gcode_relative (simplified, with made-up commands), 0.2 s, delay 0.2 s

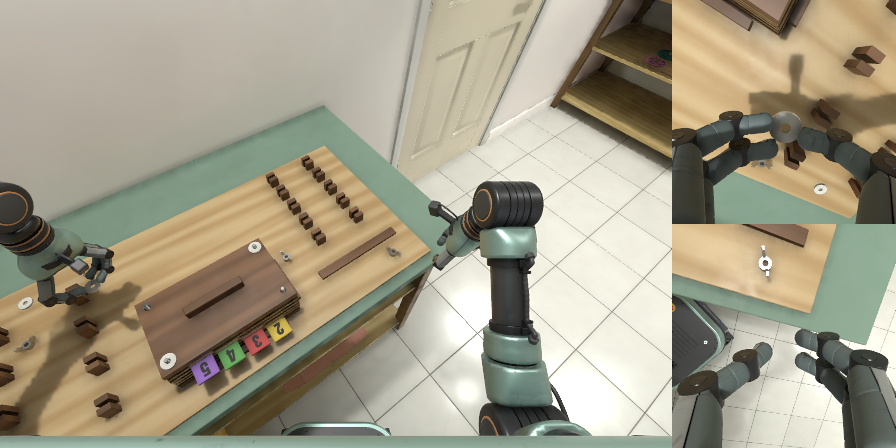R 483 -222 933, 25 9 -96, 80 -58 15, 19, tips 0 -19 146, 12 18 147, -12 17 147. L 399 469 945, -4 -2 -100, -89 45 2, 16, tips 0 19 130, 12 -16 131, -12 -12 130. Base. Head 0 54. Camera 126 2 1530, 58 0 -81, 0 -100 0

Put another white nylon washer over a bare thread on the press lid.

T1 G91 G1 X0.0 Y0.0 Z0.0 A0.0 B0.0 C0.0 S19.0
T2 G91 G1 X-11.7 Y-33.4 Z6.4 A0.7 B-1.4 C-5.7 S1.8
